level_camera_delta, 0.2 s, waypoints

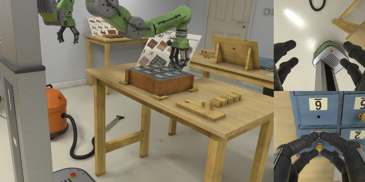R 229 306 1329, 0 100 0, -62 0 79, 0, tips 18 -8 147, 18 8 147, -18 10 147, -18 -10 147. L -441 260 1736, 0 100 0, 98 0 -21, 83, tips 18 49 146, 18 -50 146, -18 -49 147, -18 50 147. Base. Camera 435, 1 32 95, 100 -4 0

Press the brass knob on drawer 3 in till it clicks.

R500506501t500504500i500497500m500495500r500505500 L500500500500500500501t500501500i500500500m500499499r500501500
